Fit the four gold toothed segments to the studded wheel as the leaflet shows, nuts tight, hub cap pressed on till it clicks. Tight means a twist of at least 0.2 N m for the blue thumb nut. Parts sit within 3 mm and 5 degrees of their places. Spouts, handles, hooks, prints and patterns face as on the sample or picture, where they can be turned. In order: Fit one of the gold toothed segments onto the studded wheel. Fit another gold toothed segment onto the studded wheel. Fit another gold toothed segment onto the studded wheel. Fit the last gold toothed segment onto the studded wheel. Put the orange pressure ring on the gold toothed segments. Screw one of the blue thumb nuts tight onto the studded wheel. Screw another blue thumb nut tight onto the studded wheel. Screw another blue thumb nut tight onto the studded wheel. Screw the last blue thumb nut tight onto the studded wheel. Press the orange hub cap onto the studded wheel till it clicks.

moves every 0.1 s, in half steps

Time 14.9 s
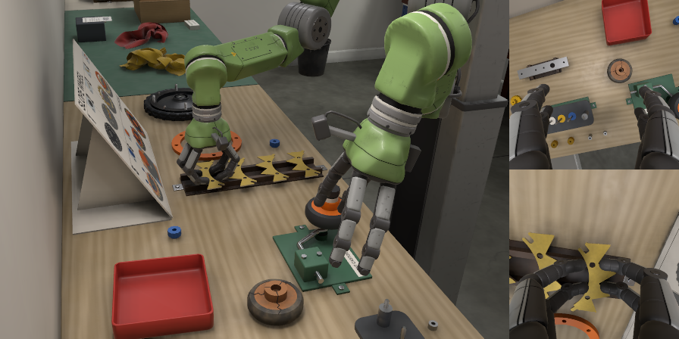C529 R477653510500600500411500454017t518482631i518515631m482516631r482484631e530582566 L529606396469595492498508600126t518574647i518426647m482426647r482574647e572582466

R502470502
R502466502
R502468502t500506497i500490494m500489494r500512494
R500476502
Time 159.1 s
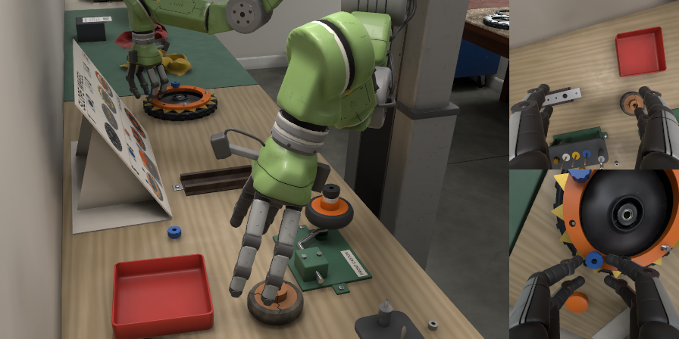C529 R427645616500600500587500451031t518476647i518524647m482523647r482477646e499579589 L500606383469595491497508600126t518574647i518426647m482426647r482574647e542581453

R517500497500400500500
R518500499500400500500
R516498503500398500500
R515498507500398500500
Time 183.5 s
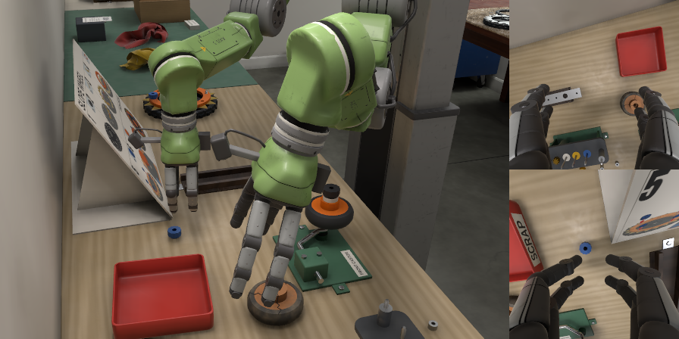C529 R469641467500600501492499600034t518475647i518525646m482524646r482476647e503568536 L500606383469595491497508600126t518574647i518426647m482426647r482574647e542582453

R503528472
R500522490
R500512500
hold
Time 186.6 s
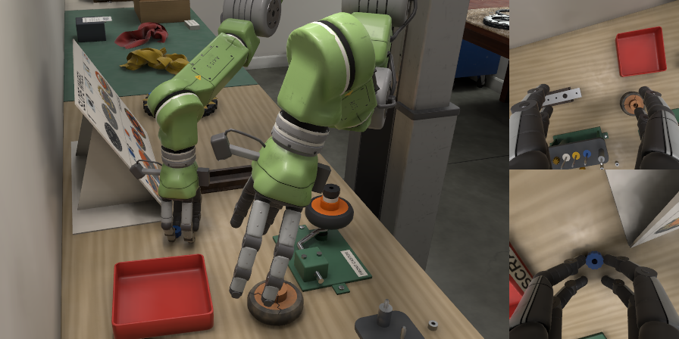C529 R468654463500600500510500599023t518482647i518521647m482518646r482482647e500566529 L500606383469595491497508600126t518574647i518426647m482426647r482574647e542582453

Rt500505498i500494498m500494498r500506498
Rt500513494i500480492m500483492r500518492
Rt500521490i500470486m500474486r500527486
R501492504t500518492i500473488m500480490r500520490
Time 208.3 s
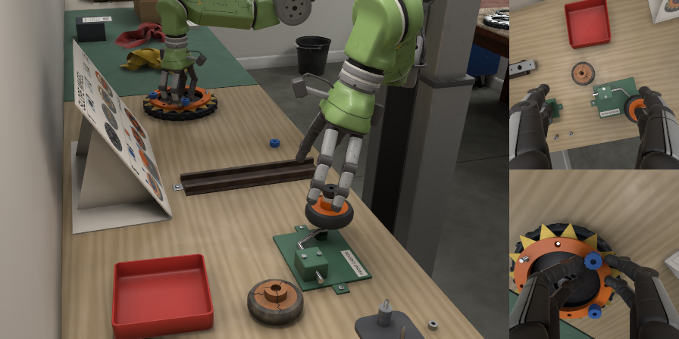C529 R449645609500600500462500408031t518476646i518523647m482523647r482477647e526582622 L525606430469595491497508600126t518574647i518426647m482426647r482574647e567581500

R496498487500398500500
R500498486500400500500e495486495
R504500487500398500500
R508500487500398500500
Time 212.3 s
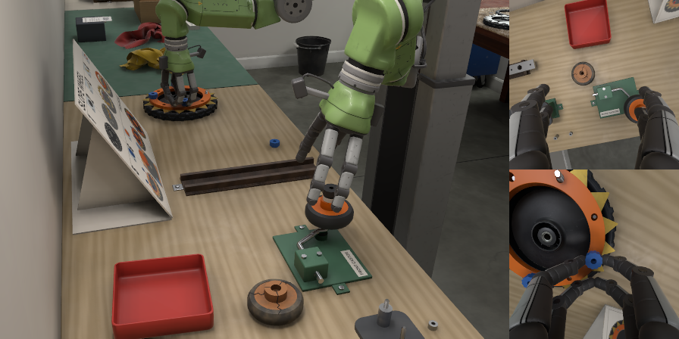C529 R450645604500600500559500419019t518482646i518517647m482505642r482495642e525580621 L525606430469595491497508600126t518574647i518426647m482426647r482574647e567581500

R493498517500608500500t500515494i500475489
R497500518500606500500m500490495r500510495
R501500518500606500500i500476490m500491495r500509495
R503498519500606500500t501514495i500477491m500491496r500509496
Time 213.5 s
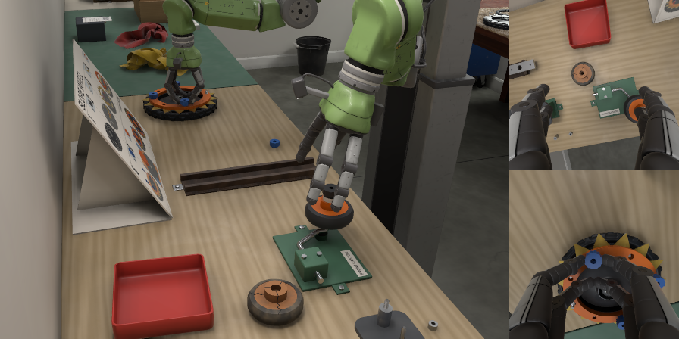C529 R454645612500600500401500514020t518481646i518518647m482506643r482493643e530584623 L525606430469595491497508600126t518574647i518426647m482426647r482574647e567581501

R508500501500534500500t500499500i500501500m500501500r500499500
Rt500498500i500501500m500501500r500499500
R502500500500502500500t500498500i500502500m500502500r500498500
Rt500497500m500503500r500497500
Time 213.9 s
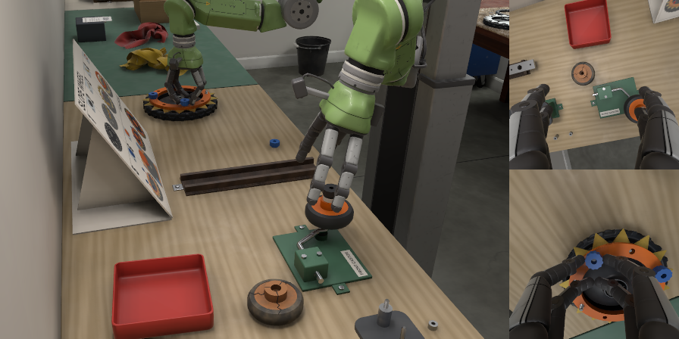C529 R454645611500600500403500524025t518479647i518520647m482508643r482492643e530584624 L525606430469595491497508600126t518574647i518426647m482426647r482574647e567581500

Rt500496500i500505500m500510502r500490502
Rt500498500i500504500m500512503r500488503
Ri500503499m500511503r500489503
R498498502500484500500m500508502r500493502
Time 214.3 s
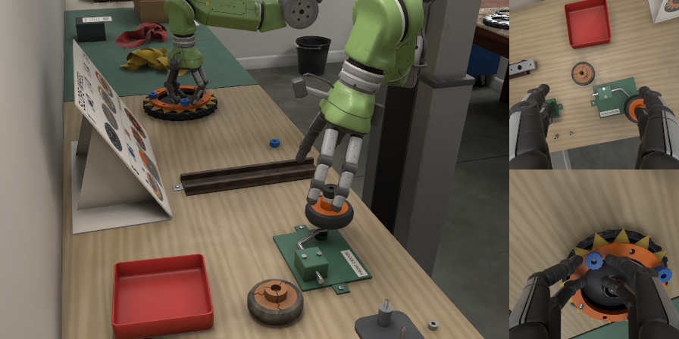C529 R454645611500600500402500522032t518476647i518524647m482519646r482480646e530584623 L525606430469595491497508600126t518574647i518426647m482426647r482574647e567581500

R491498503500446500500i500500499r500496501
R488498502500414500500r500497501
R488500500498400500500m500502500
R488500498498398500500
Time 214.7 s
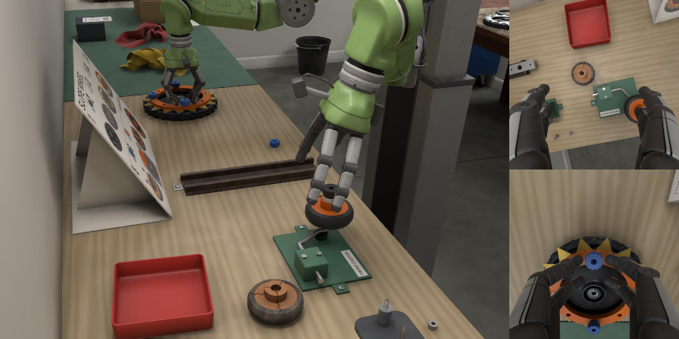C529 R452645611500600500408501460031t518476647i518524646m482523646r482477647e528583623 L525606430469595491497508600126t518574647i518426647m482426647r482574647e567581500

R487498494500398500500
R489500490500398500500
R492500488500398500500
R494498489500398500500
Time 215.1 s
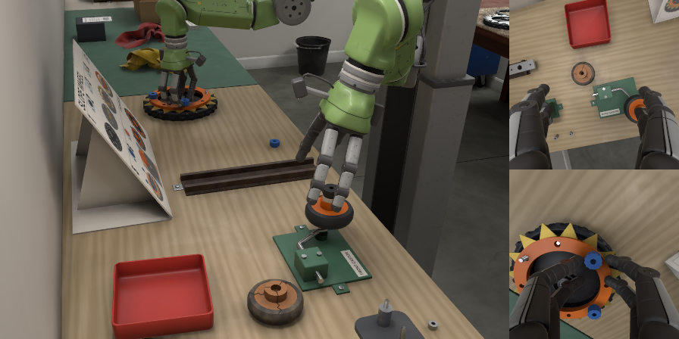C529 R449645609500600500454501411031t518476647i518524646m482523646r482477647e525582622 L525606430469595491497508600126t518574647i518426647m482426647r482574647e567581500

R498498488500400500500
R500498486498400500500
R504500487498398500500e499488496
R506500487500398500500
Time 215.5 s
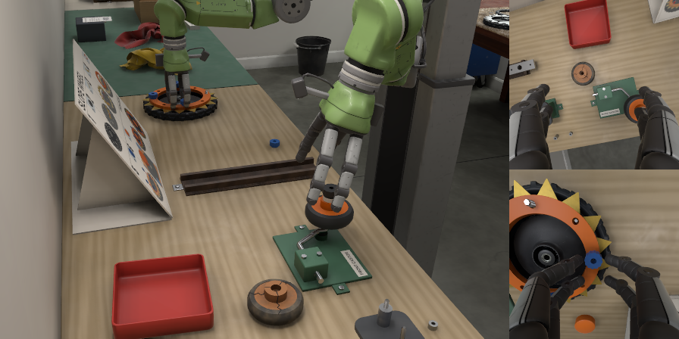C529 R449645605501600500537500407031t518476647i518524646m482524646r482477647e524580621 L525606430469595491497508600126t518574647i518426647m482426647r482574647e567581501

R510498489500398500500
R512498492500400500500
R513500492500400500500
R515500494498398500500
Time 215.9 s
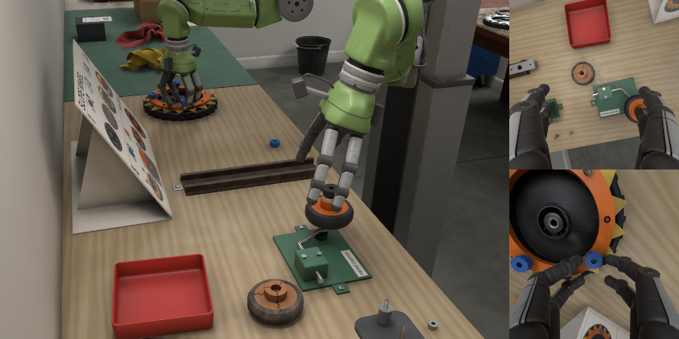C529 R451645603500600501586500449031t518476647i518524646m482524646r482477647e526579621 L525606430469595491497508600126t518574647i518426647m482426647r482574647e567581500

R517500497498398500500
R516498501500398500500
R517500505500398500500
R515500507500400500500
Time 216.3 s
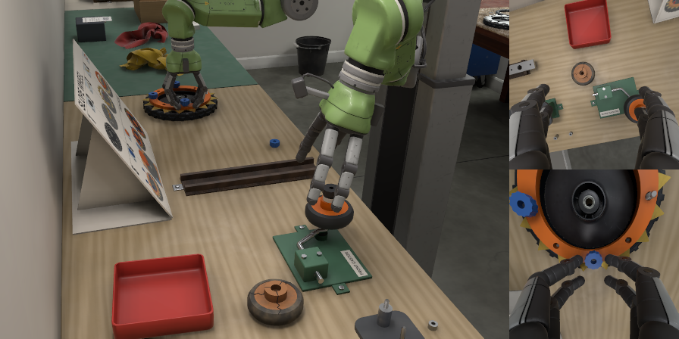C529 R455645603500600500595500533031t518476647i518524646m482524646r482477647e529578621 L525606430469595491497508600126t518574647i518426647m482426647r482574647e567581500

R515498509500400500500
R514498511500398500500
R512500514500398500500
R508500515500398500500
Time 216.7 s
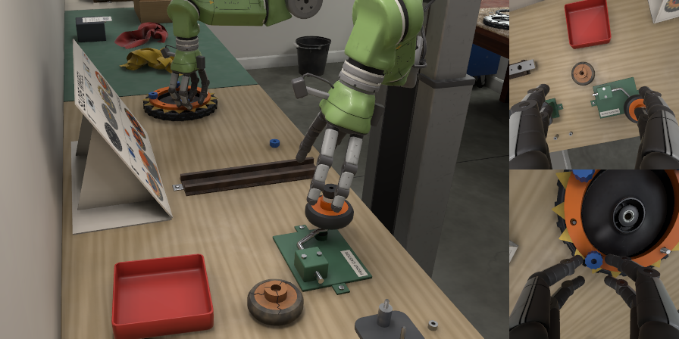C529 R457645605500600501546499589031t518476647i518524646m482524646r482477647e532577622 L525606430469595491497508600126t518574647i518426647m482426647r482574647e567581500

R505500517500398500500
R503498517500398500500t500505500i500496500m500496500r500505500
R501498516500400498500
R500500514500414498500t500505500i500496500m500496500r500506500
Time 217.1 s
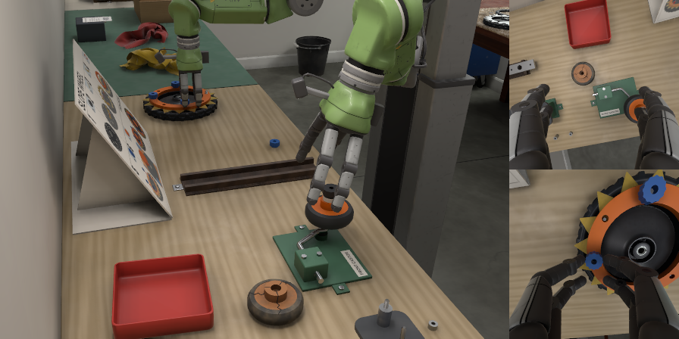C529 R457645608500600501473499596025t518480647i518521646m482521646r482481647e533576623 L525606430469595491497508600126t518574647i518426647m482426647r482574647e567581500

R500500510500454500500t500504500i500496500m500496500r500504500
R501500504500486500500t500500499i500496500m500496500
R502500502t500508497i500490497m500491497r500510496
Rt500517493i500478491m500479491r500522490
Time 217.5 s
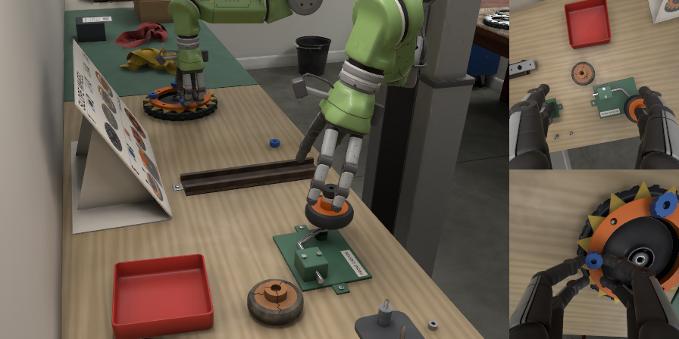C529 R457645609500600501461499592021t519482646i518519646m482514645r482487645e533575623 L525606430469595491497508600126t518574647i518426647m482426647r482574647e567581500

R502498500498518500500t500525488i500467483m500470483r500532482
R503498492500558502500i500468483m500476486r500524486
R502498488500592502500t500523490i500470485m500482491r500518491
R500498486500606500500t500521491i500472487m500485493r500515492
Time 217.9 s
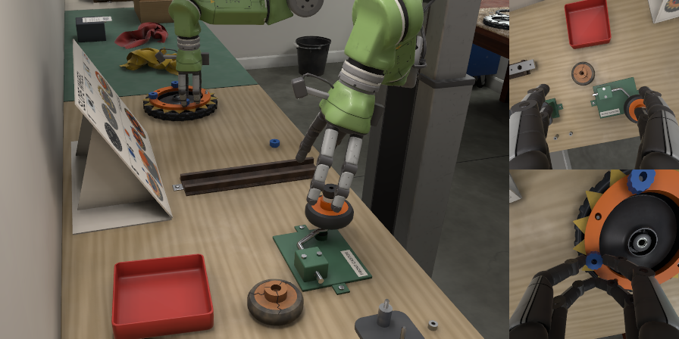C529 R458645607500600500498500600019t518483646i518518646m482506641r482496641e533576623 L525606430469595491497508600126t518574647i518426647m482426647r482574647e567581500

R498498486500608500500t500519492i500474488m500486494r500514493
R494498487500608502500t500518493i500476490m500488495r500512495
R492498488500608502500t500516494i500478491m500490496r500509496
R489498492500608500500t500515495i500480492m500492497r500507497
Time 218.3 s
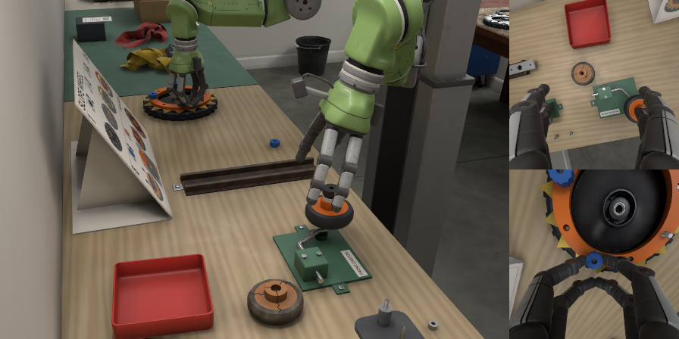C529 R456645604500600501571500570019t518483646i518518646m482507643r482496642e531578622 L525606430469595491497508600126t518574647i518426647m482426647r482574647e567581500

R489498494500608500500t500512496i500484494m500495498r500504498
R487498496500608500500t500510496i500487495m500499499r500501499
R486500500500608502500t500508498i500491497m500502501r500498501
R485500504500608502500t500506498i500493498m500504501r500497501
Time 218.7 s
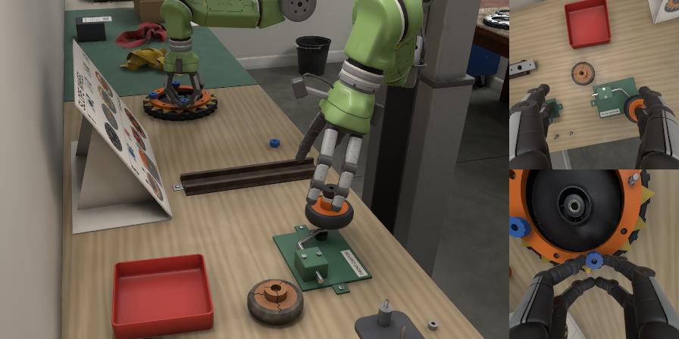C529 R453645603500600501599500487020t518482647i518519646m482509643r482494643e528579621 L525606430469595491497508600126t518574647i518426647m482426647r482574647e567581501

R487498506500606500500i500493498r500496501
R488500510500608500500t500505498i500494498m500504501r500496501
R490500512500608500500
R492500513500608500500t500507497i500492497m500500501r500501500
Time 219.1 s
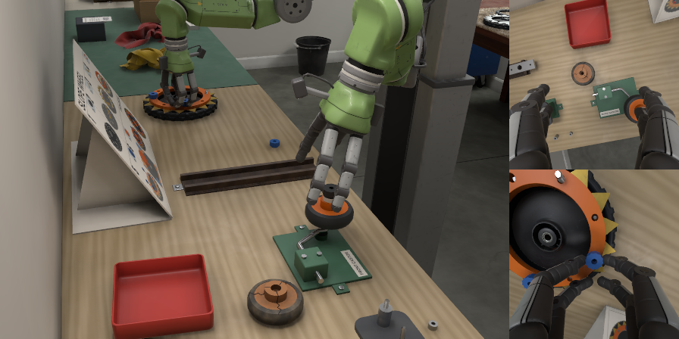C529 R450645605500600501559500419021t518482647i518519647m482512644r482490644e525580621 L525606430469595491497508600126t518574647i518426647m482426647r482574647e567581501

R493500515500606502500t500509496i500487495m500495498r500505498
R497498518500608502500t500513495i500483494m500490496r500510496
R499498518500608500500t500514495i500482493m500489495r500510496
R503500517500606500500
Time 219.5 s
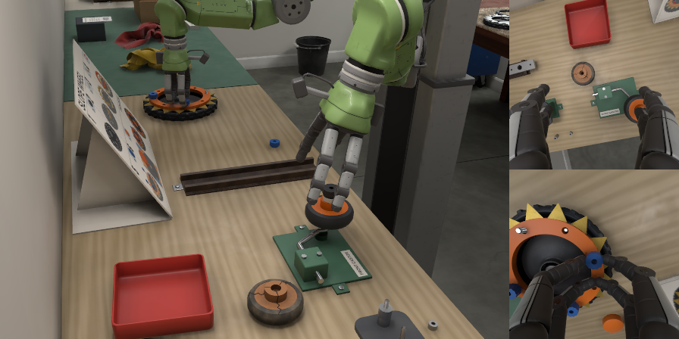C529 R449645608500600500483501402020t518483647i518518646m482507643r482495642e525581622 L525606430469595491497508600126t518574647i518426647m482426647r482574647e567582501

R506498515500608502500m500494498r500505498
R510498516500608500500t501512496i499485495m500496499r500504499
R512498514500608500500t501511496i499487495m500498499r500502499
R512500510500606500500t501509497i499488496m500499500r500501500
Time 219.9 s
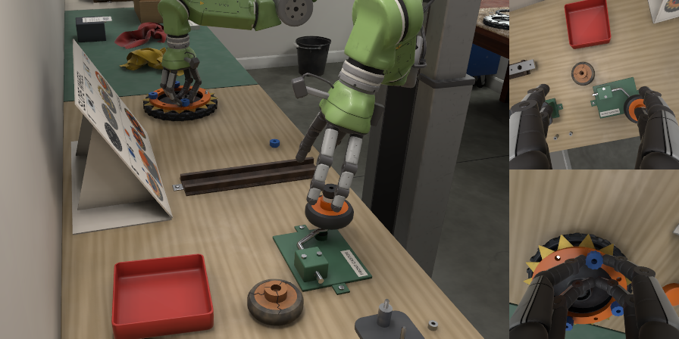C529 R451645611500600500417501445020t519483647i518519646m482508643r482495643e527583623 L525606430469595491497508600126t518574647i518426647m482426647r482574647e567581500

R515500507500608502500t500507497i499491497m500502500r500498500
R517498505500608500500t500506498i499493498m500503501r500497501
R516500503500596500500t500504499i500496499m500501501r500498501
R510500502500562500500t500501500i500499500m500499500r500501500
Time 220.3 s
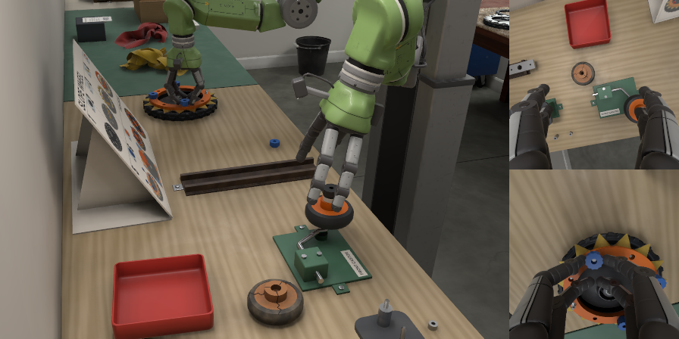C529 R454645611500600500401500514021t518482647i518519646m482510644r482493644e530584623 L525606430469595491497508600126t518574647i518426647m482426647r482574647e567581500

R506498501500534500500t500499500i500501500
Rt500499499m500500499r500500499
R502500502t500498500i500502500m500502500r500498500
Rt500498500i500502500m500503500r500497500
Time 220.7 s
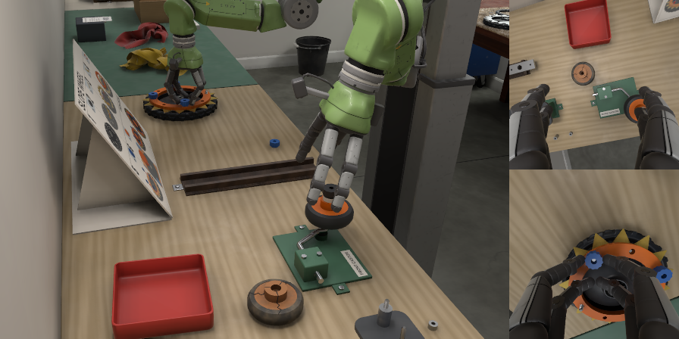C529 R454645611500600500403500523025t518480647i518521647m482510644r482493643e530584623 L525606430469595491497508600126t518574647i518426647m482426647r482574647e567581500

Rt500495500i500505500m500509502r500489502
Rt500497500i500504500m500510502r500487502
Ri500502500m500510502r500488503
R500500502500490500500r500492502
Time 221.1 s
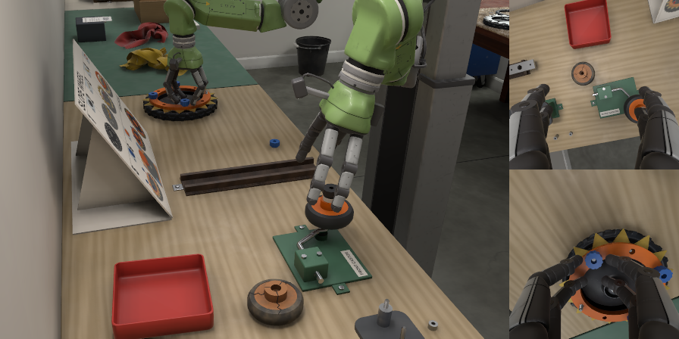C529 R454645611500600500403500522032t518476647i518524647m482520646r482480646e530584624 L525606430469595491497508600126t518574647i518426647m482426647r482574647e567581500

R494500501500454500500i500499500m500504501
R488498502500418500500
R486498500500402500500m500502501r500498500
R488500498498400500500
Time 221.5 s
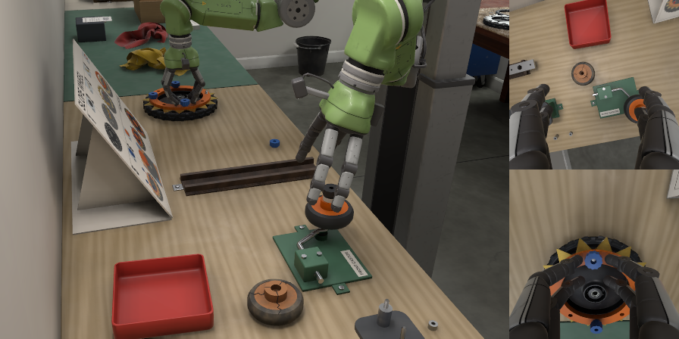C529 R452645611500600501407501463032t518476647i518524647m482523647r482477647e528583623 L525606430469595491497508600126t518574647i518426647m482426647r482574647e567581500

R489500494498398500500m500501500r500499500
R489498492500398500500
R491498490500400500500
R494498489500398500500
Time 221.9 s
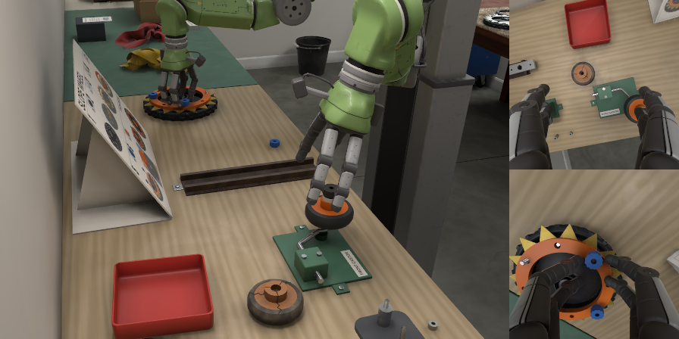C529 R449645609500600500458501409031t518476647i518524647m482523647r482477647e525582622 L525606430469595491497508600126t518574647i518426647m482426647r482574647e567581500

R496500487500398500500
R500500486500398500500e495488495
R502498486498400500500
R506498487498400500500
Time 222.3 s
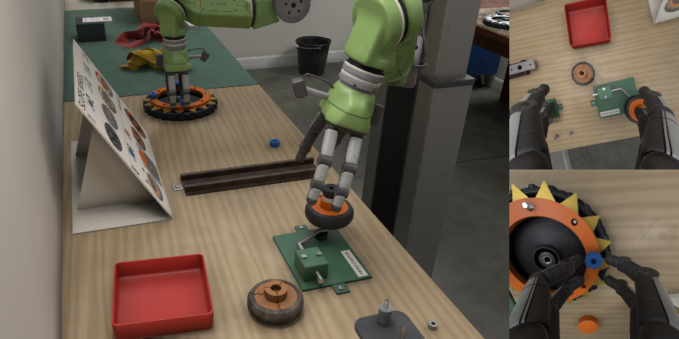C529 R449645606500600500524500403031t518476647i518524647m482523647r482477647e524580621 L525606430469595491497508600126t518574647i518426647m482426647r482574647e567581500

R510500488500398500500
R512500490500398500500
R513500492500398500500
R513498494500400500500
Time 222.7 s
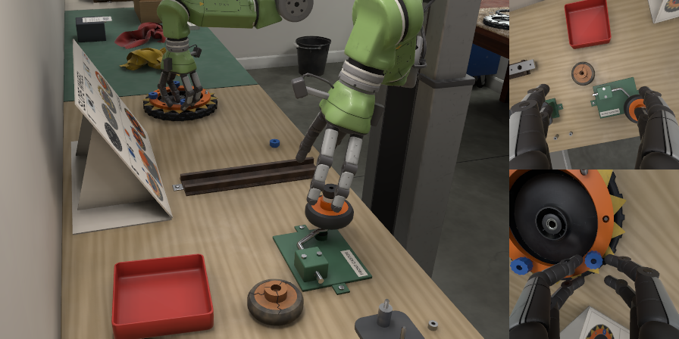C529 R451645603500600501589500455031t518476647i518524647m482523647r482477647e526579621 L525606430469595491497508600126t518574647i518426647m482426647r482574647e567581500

R517498497500400500500
R516498501498398500500
R516500503498398500500
R515500507500398500500
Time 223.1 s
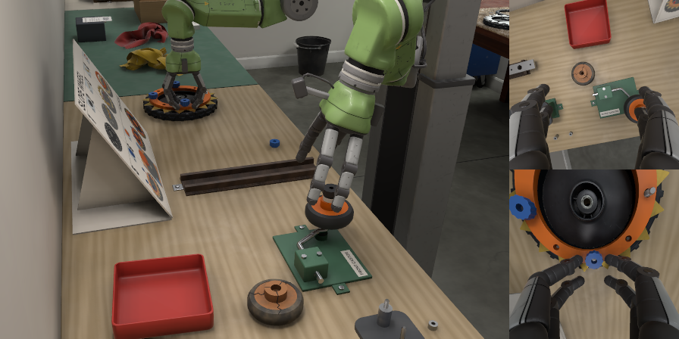C529 R455645603500600500596500529031t518476647i518524647m482523647r482477647e529579621 L525606430469595491497508600126t518574647i518426647m482426647r482574647e567581500

R517500509500398500500
R514500511500400500500
R512500512500400500500
R510498516500400500500
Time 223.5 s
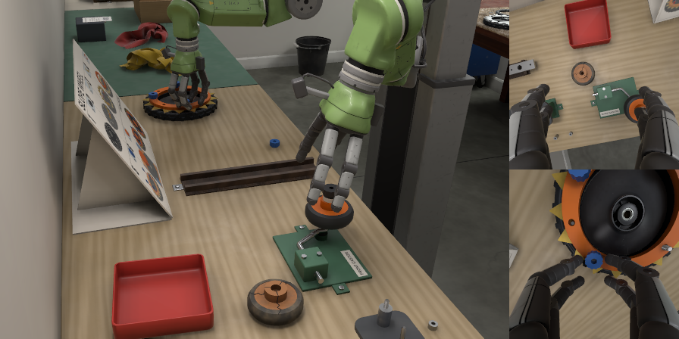C529 R457645605500600500550500587031t518476647i518524647m482523647r482477647e532578622 L525606430469595491497508600126t518574647i518426647m482426647r482574647e567581500

R507498517500398500500
R503500517500398500500t500505500i500496500m500497500r500503500
R501500516500398498500t500506500i500495500m500495500r500505500
R499498516500408500500t500506500i500495500
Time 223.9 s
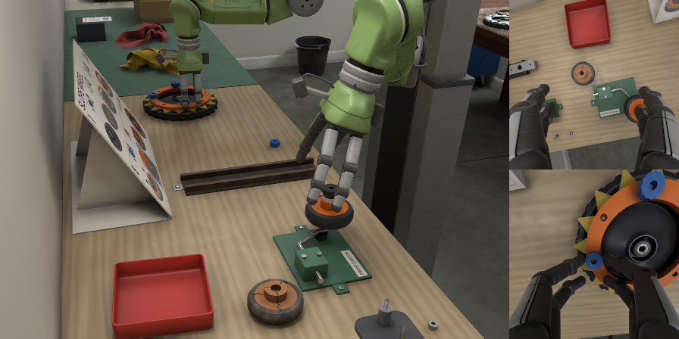C529 R458645608500600500476500597024t518480647i518520647m482521647r482479647e533576623 L525606430469595491497508600126t518574647i518426647m482426647r482574647e567581500

R500500510500444500500t500504499i500495500m500495500r500505500
R501500504t500507498i500492498m500493498r500507498
Rt500516493i500479491m500481492r500519492
Rt500523489i500468483m500471485r500529485
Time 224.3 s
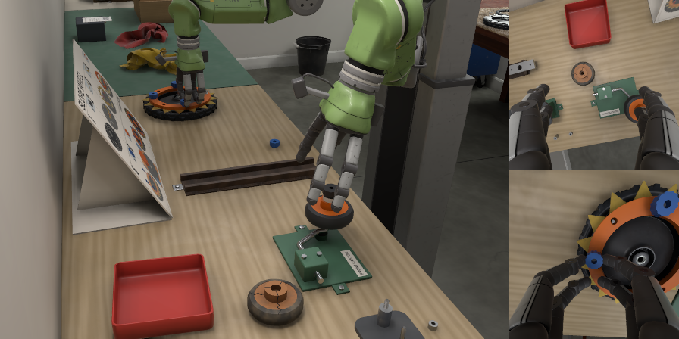C529 R458645609500600501461500592020t519483647i518518646m482508643r482492643e533576623 L525606430469595491497508600126t518574647i518426647m482426647r482574647e567581500

R502500500500510500500t500521490i500471485m500479489r500521489
R503498496500544500500t500520492i500473488m500488495r500512495
R504498490500580500500t500518493i500475490m500490496r500510496
R502498488500596502500t500517493i500477490m500491496r500509496
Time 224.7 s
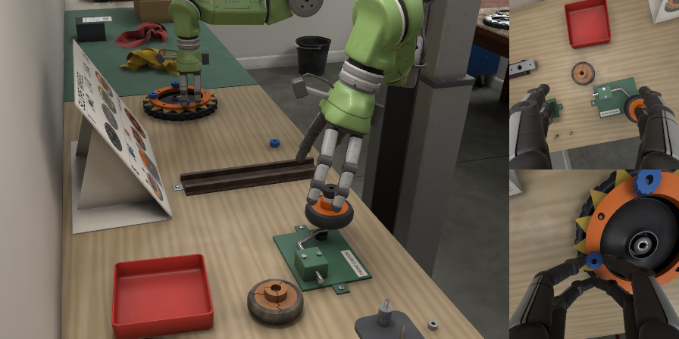C529 R458645607500600501501499600019t518483647i518518646m482506642r482494642e533576623 L525606430469595491497508600126t518574647i518426647m482426647r482574647e567581500

R498498488500598502500t500516494i500479492m500493497r500507497
R496498489500598500500t500513495i500482493m500496498r500504498
R494498489500598500500t500511496i500485495m500499500r500501500
R491500490500598502500t500510497i500487496m500501501r500499501
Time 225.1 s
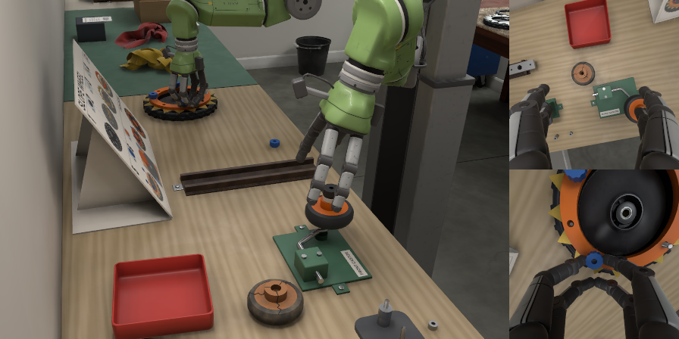C529 R457645604500600501567499574020t518483647i518519647m482507643r482493643e531578622 L525606430469595491497508600126t518574647i518426647m482426647r482574647e567581500

R491498492500596502500t500509497i500488496m500502501r500498501
R488498496500598500500t500508498i500489497m500503501r500497501
R488500498500598500500t500507498i500491497m500504501r500496501
R488500500500598500500t500506498i500493498m500505502r500495502
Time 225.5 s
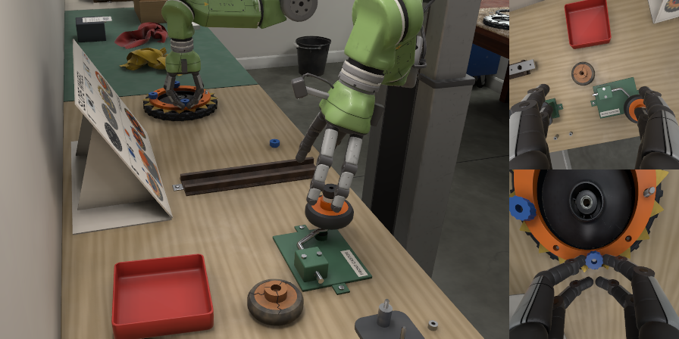C529 R454645603500600501600500510021t518482647i518519647m482510644r482490644e529579621 L525606430469595491497508600126t518574647i518426647m482426647r482574647e567581500

R488500502500598500500t500505498i500494498m500505502r500495502
R487500506500598502500i500495498
R488500508500596502500i500494498
R490498511500596500500t501507498i500491497m500498499r500502499
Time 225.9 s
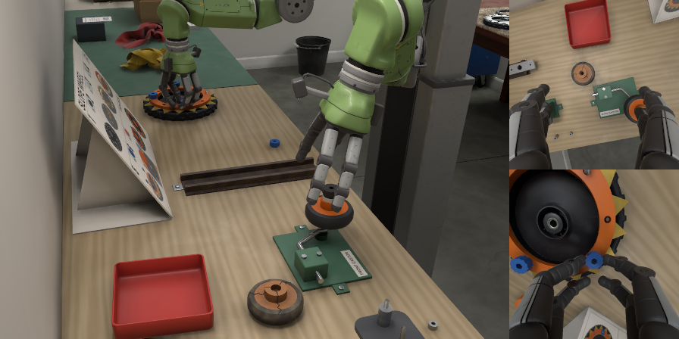C529 R451645604500600501581500441021t518482647i518519647m482514645r482486645e526580621 L525606430469595491497508600126t518574647i518426647m482426647r482574647e567581501

R492498511500598500500t501510497i500487496m500494498r500506498
R494500513500598500500t501511496i500485495m500492497r500508497
R496500513500592502500t500508497i500489496m500496498r500504498
R498500510500566502500t500502499i500497499m500502500r500498500
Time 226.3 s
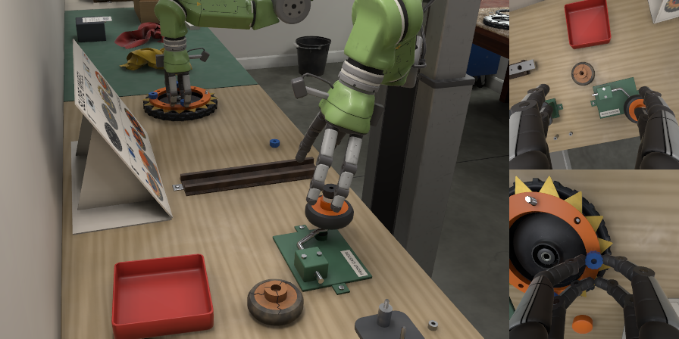C529 R449645606500600501525501403020t519482647i518518647m482508643r482492643e525581621 L525606430469595491497508600126t518574647i518426647m482426647r482574647e567581500

R501498506500536500500t500499500i500501500m500506502r500494502
R501498504498516500500t500499500i500502500m500507502r500493502
Rt500498500i500503500m500506502r500494502
R502500502500500500500t500498500i500503500m500505501r500495501
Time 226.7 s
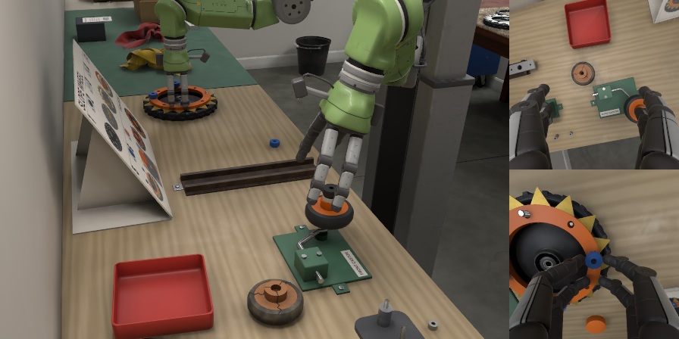C529 R449645606500600500514500401025t518480647i518521647m482515645r482485645e525581622 L525606430469595491497508600126t518574647i518426647m482426647r482574647e567581501

Rt500495500i500505500m500507501r500493501
Rt500496499i500503500m500507501r500493501
Rt500498499i500501500m500506501r500494501
R500498498500486500500
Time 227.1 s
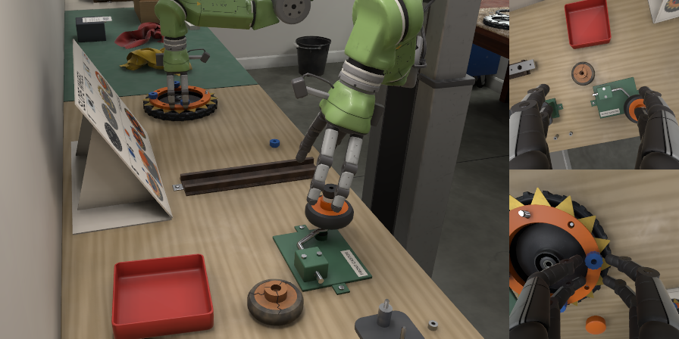C529 R449645606500600500515500401032t518476647i518524647m482522646r482478646e525581622 L525606430469595491497508600126t518574647i518426647m482426647r482574647e567581501

R503498494500454500500
R506500491500428500500t500504500i500495500m500496500r500504500
R508500491500418500500t500505500i500495500
R507498493500430500500i500495500m500495500r500505500
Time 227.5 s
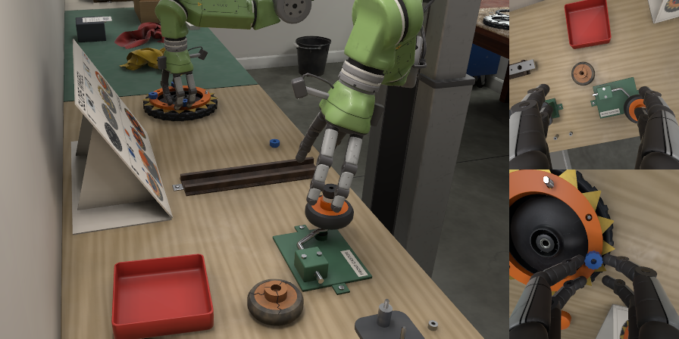C529 R450645604500600501562500422025t518480647i518520647m482519646r482481646e525580621 L525606430469595491497508600126t518574647i518426647m482426647r482574647e567581500

R505498497500460500500t500505500i500495500m500496500r500504500
Rt500507498i500489497m500491497r500509497
Rt500516493i500477489m500479490r500521490
Rt500523488i500466481m500470483r500530483
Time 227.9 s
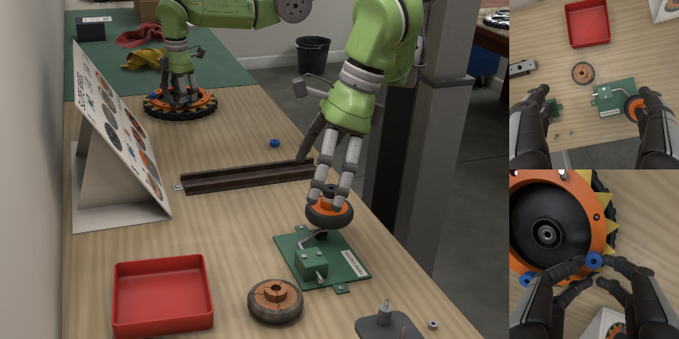C529 R450645604500600501570500429020t518482646i518518647m482510644r482490644e525580621 L525606430469595491497508600126t518574647i518426647m482426647r482574647e567581500

R499500504498516500500t500521490i500470484m500479488r500521488
R496498510498552500500t500522490i500469484m500482491r500518491
R496498513500582500500t500524489i500466482m500480490r500520490
R495498515502594500500i500465482m500479489r500521489
